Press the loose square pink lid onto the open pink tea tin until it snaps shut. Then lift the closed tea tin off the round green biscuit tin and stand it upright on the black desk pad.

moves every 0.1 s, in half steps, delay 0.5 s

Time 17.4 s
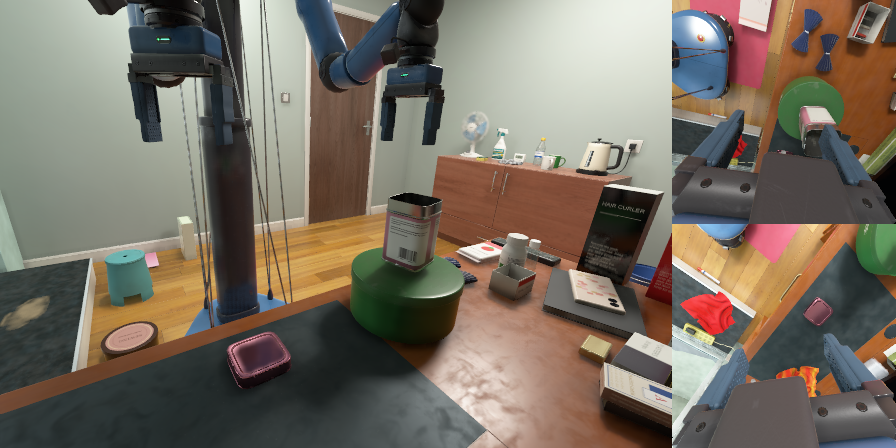C519 R450508359501600499599499487094e410475424 L535508408500600499563499422094e499470477

hold
R498500498
R506512495498514498500 L504500500
R519530490495536494500 L510500503
R529542487493558491500 L525500508
R533546483491574489500 L539500510
R531546483491582485500 L547500514
R527544483492584481500 L553500513
R523540484494584478500 L560500514
R520538482496582478500 L564498514
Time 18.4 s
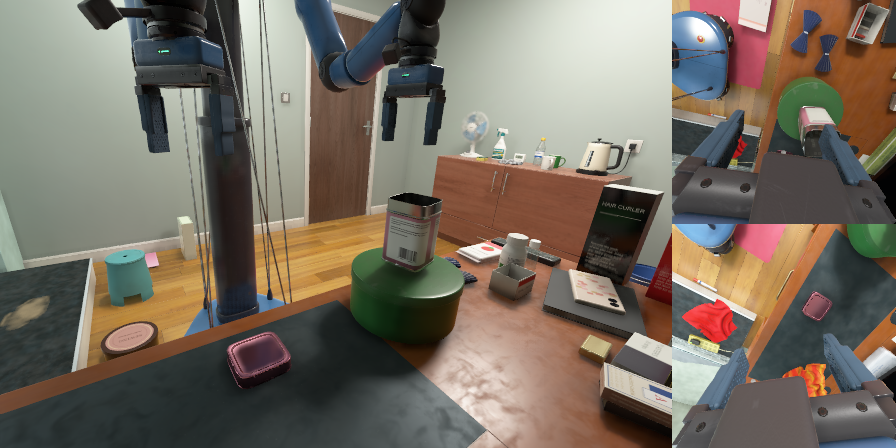C519 R453513356504600495592494462094e410475425 L537508408500600499562499422094e500469477

R520536482498582476500 L566500516
R523538486499582472500 L568500516
R525538486499582470500 L566500518
R525538484501582470500 L562498516
R525540484503580466500 L553500513
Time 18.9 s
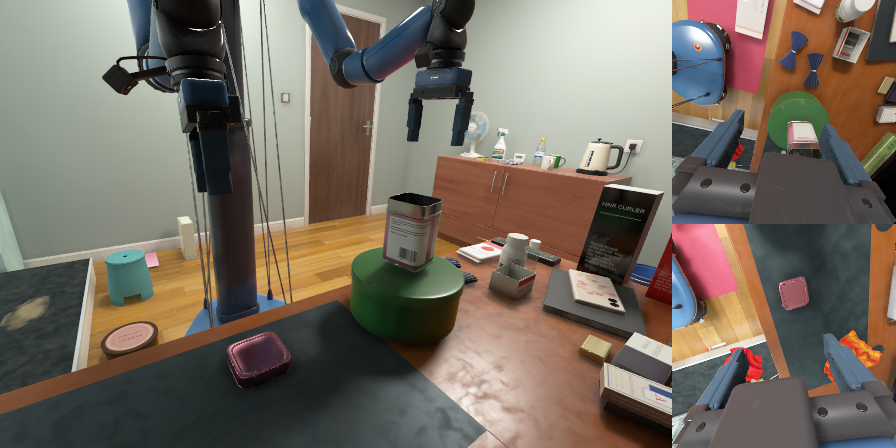C519 R460525352512598482535479409094e409477428 L553508413500600499563499422094e508466477

R527544483505578463500 L545500512
R526546481507572465500 L535498509
R526544481505560469500 L523500506
R519530488502538480500 L514500503
R508512495501516492500
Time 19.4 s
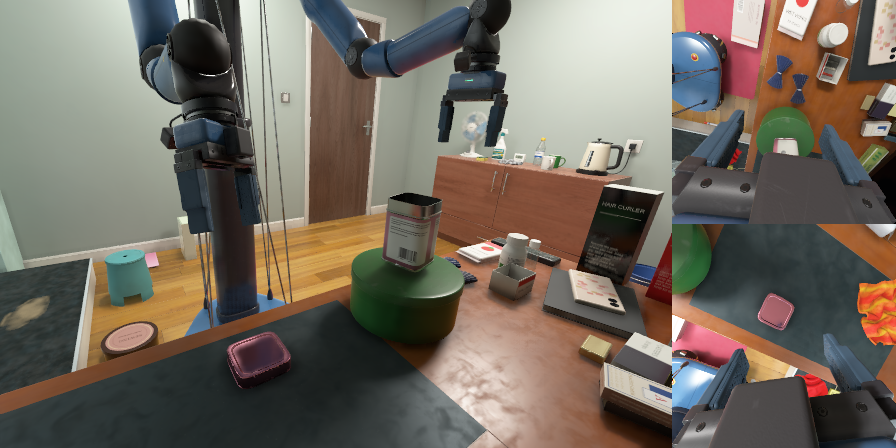C519 R467536347521593470454482413094e409478431 L570508417500600499562499422094e518459477

hold
hold
hold
R500506500 L500504500
R500518500e500518500 L500518500e500518500
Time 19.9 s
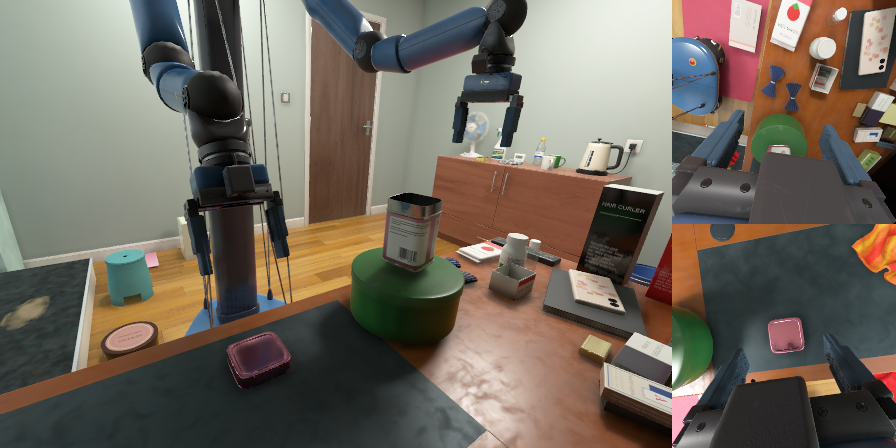C519 R472546343526589462418500443094e411477429 L576508418500600499563499422094e521456477

R502532500e500536500 L500534500e500536500
R502546500e500542500 L500546498e500544500
R502552500e502540498 L502552498e500540500
R500546500e500540498 L500546500e500540500
R500538500e500540500 L500538500e500540500
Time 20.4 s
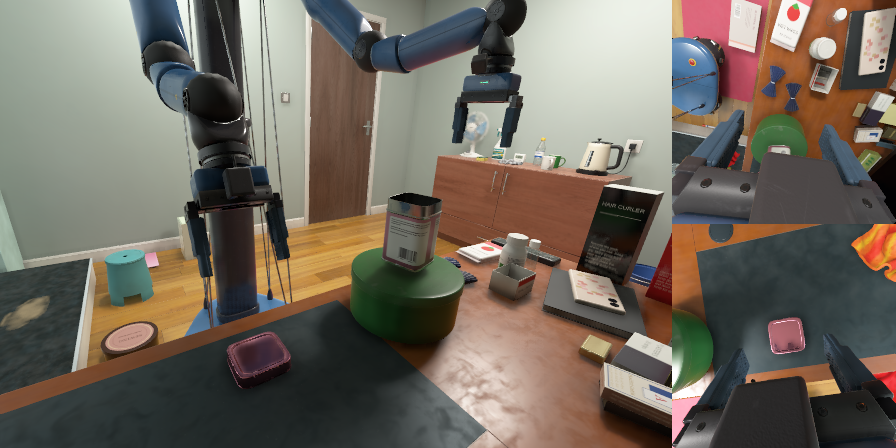C519 R472548344526589462418500443094e411478429 L576510418500600499563499422094e521458477

R500538500e500540500 L500538500e500540500
R500538500e500540500 L500538500e500540500
R500536500e498540500 L500536500e500540500
R500526500e496542502 L500526500e500538500
R500512500e498524502 L500512500
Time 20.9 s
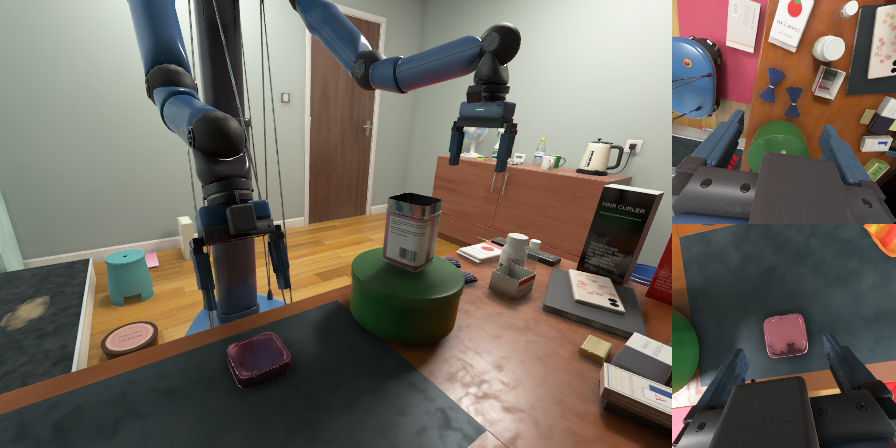C519 R472560343526589462418500443094e412489429 L576522418500600499563499422094e521469477

hold
hold
hold
hold
R507518489
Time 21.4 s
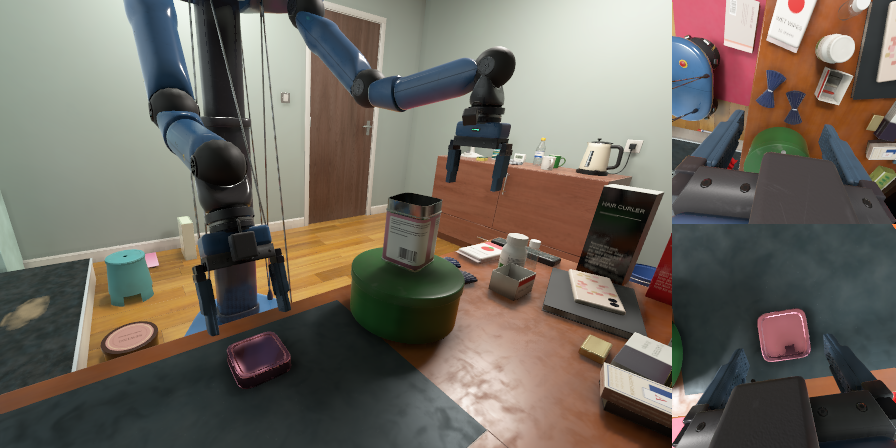C519 R472568343526589462418500443094e411500429 L576530418500600499563499422094e521479477

R514534481500502500500
R518540476
R516542480500502500500
R509536487
R504526496
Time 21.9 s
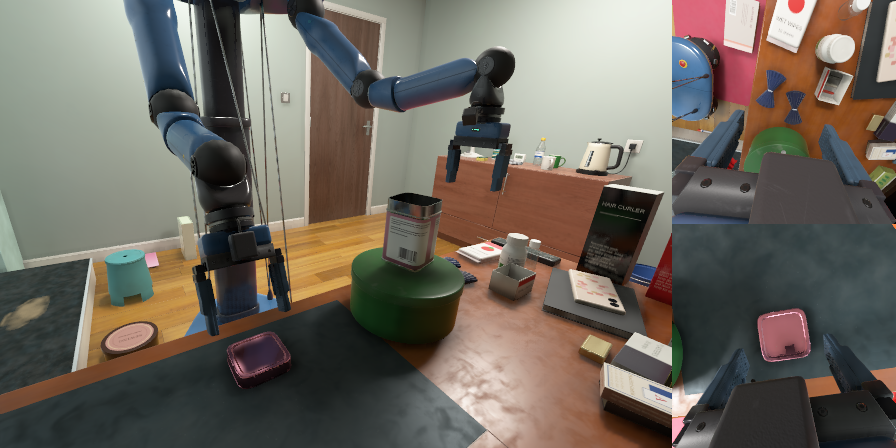C519 R473570343526589462418500443094e412498428 L576530418500600499563499422094e521479477

R500512500
hold
R500500502
R500500502500500500460
R500500500500500500460
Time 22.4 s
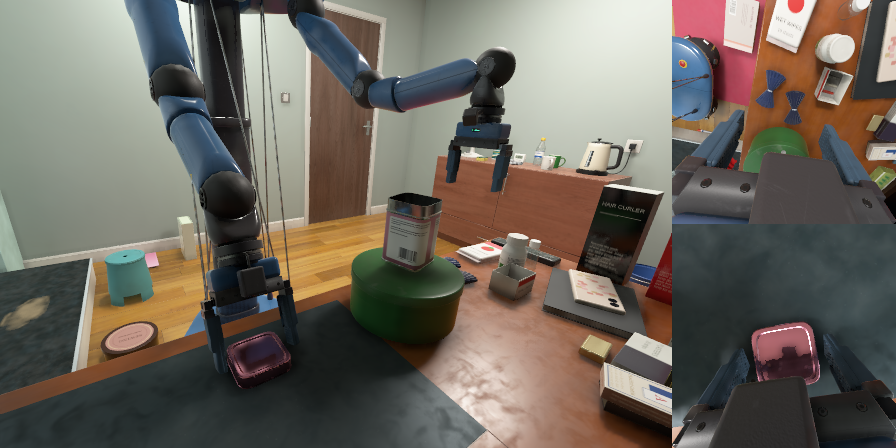C519 R476580338525589462417500444094e421486416 L576530418500600499563499422094e521479477

R500502500500500500460
hold
R500500500500500500460
R500498500500500500490
R500498500500500500490
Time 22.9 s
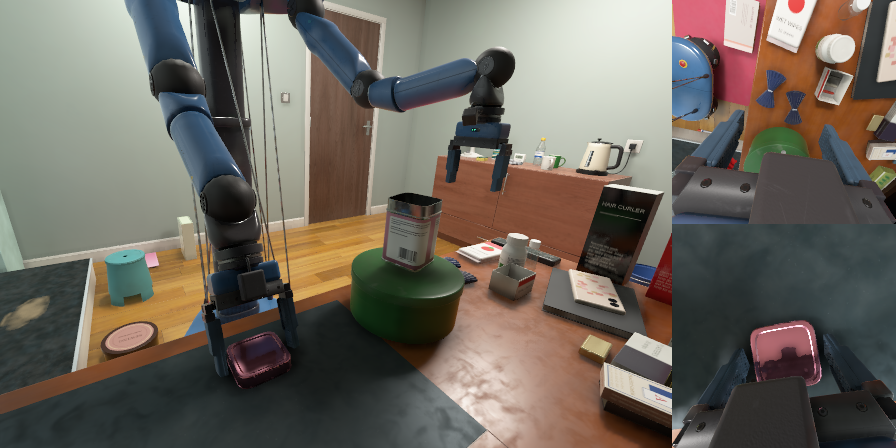C519 R476580339526589462417500444094e421486416 L576530418500600499563499422094e521479477

R500500500500500500490
hold
hold
hold
hold
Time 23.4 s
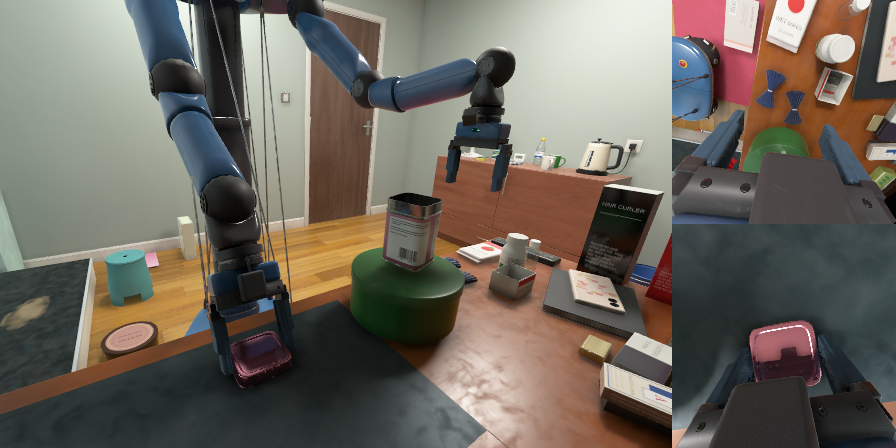C519 R476580339526589462417500444081e421486416 L576530418500600499563499422094e521479477

R502478500
R506452501
R517430512
R532416523500496498500
R543412528500494498500
R549414532502492496500
R551414531502492496500
R551414529499490494500
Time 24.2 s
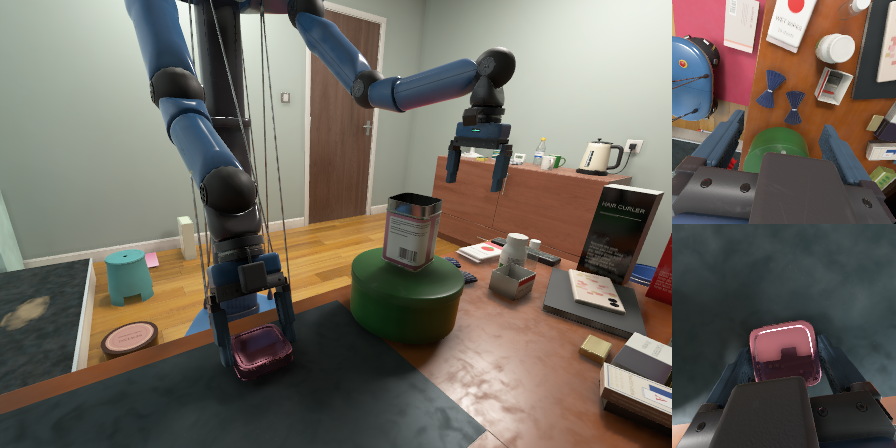C519 R477573339526589462417500444081e418493422 L576530418500600499563499422094e521479477

R551412529499490494500
R551414531501490494500
R556416535501488494500
R558422537499488494500
R564434540499490494500
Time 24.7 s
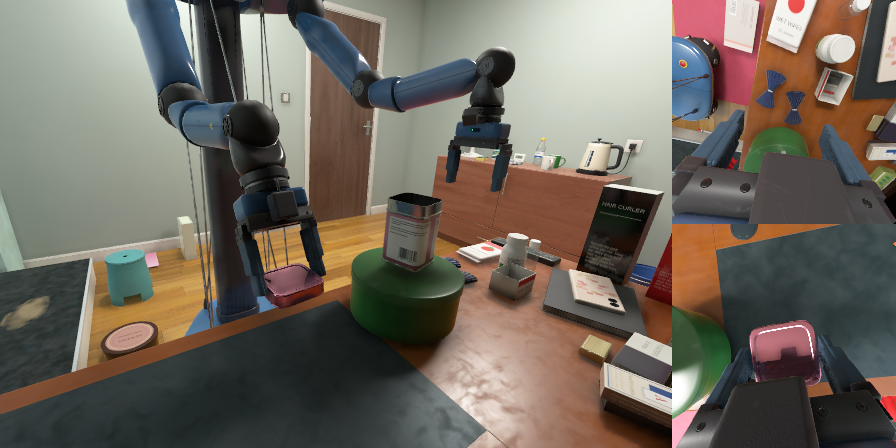C519 R490549347531588464421503439081e419496429 L576530418500600499563499422094e521479477

R570446544499490494500
R577464549499492494500
R579476551499492494500
R579488551500494496500
R575496547500494496500
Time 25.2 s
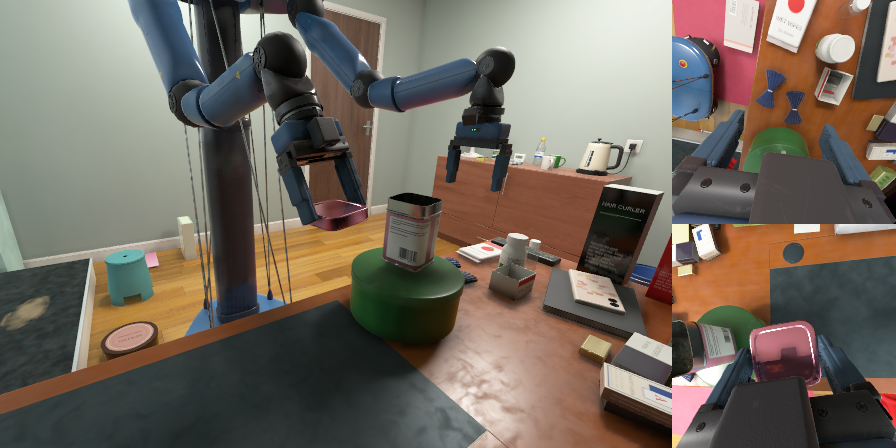C519 R505526357540586467428507431081e425493429 L576530418500600499563499422094e521479477

R560500539
R541502528
R521500514
hold
hold
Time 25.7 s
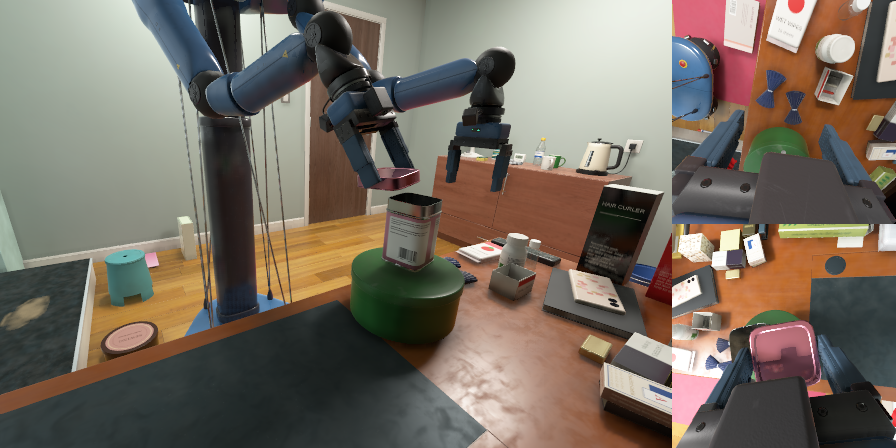C519 R526518370546584470433510426081e436487433 L576530418500600499563499422094e521479477

hold
R500500500
R500506502
R500514502500502500500
R500520502
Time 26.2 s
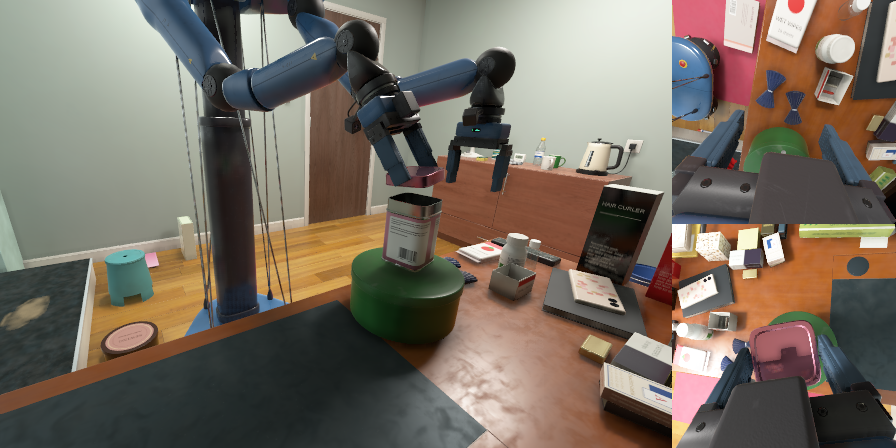C519 R534519375547583470434510425081e439485434 L576530418500600499563499422094e521479477

R500522500500502500500
R500520500
R502516502
R506510501
R508506501
